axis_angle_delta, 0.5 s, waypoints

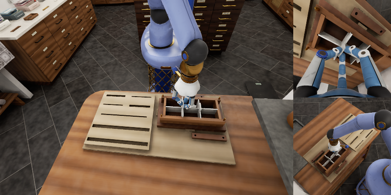R 501 125 102, 0 -1 -100, -2 100 -1, 7, tips 0 -8 147, 11 7 147, -11 7 146. Base. Camera 884 56 610, -62 -14 -77, -13 99 -8

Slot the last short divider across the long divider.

position: 0.1 -0.1 -1.4; rotation: 0.67 0.74 -0.02 0.9; gripper: 0.0; thumb: 0.0 0.7 -0.4; index: -0.4 -0.5 -0.3; middle: 0.4 -0.5 -0.3
base: 0.0 0.0 0.0
